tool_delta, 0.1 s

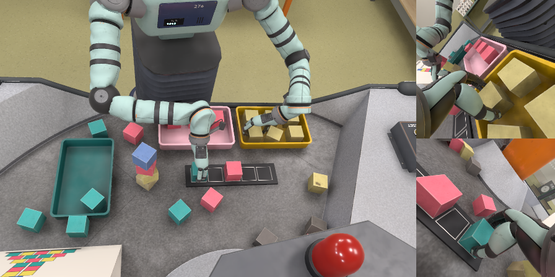R 99 987 497, -3 100 0, 9 0 -100, 45, tips 13 10 105, 18 68 105, 3 68 105. L 298 982 664, 0 100 0, 99 0 11, 53, tips 13 -7 105, 17 -72 105, 3 -73 105. Base. Camera 1031, 11 84 53, 99 -13 0

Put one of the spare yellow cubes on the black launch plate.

R500500502500500500486t500501500i500500500m500499500 L500500501500500500494t500498500i500502500m500505500 B500500500
